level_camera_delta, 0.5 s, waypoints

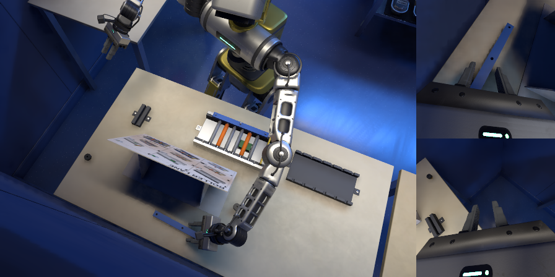R -413 978 805, -58 70 -40, -57 0 82, 30. L -52 1109 105, -70 71 10, 14 0 99, 45. Base. Camera 1979, 1 92 40, 100 -1 0

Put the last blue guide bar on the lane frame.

R500500500 L500500500500499500485 B500500500
